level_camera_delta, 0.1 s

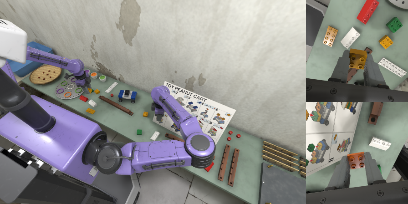R 35 760 473, 0 100 0, -8 0 -100, 31. L -456 761 691, 1 100 0, 14 0 99, 31. Base. Camera 896, 0 79 61, 100 0 0

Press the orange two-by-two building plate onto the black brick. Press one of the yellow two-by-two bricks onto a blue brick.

R446500559501502501469 L497504502500502500469 B500500500
